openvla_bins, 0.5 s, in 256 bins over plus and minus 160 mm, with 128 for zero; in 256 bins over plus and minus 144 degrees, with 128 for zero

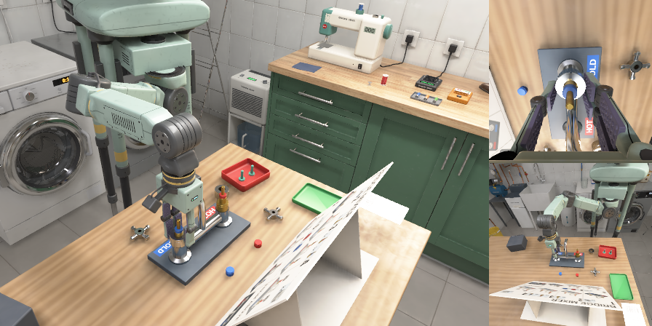R -138 152 822, -6 83 56, -78 -39 49, 39. Base. Camera 681, 6 -82 -56

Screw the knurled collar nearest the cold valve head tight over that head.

129 129 127 127 146 140 62 128 128 128
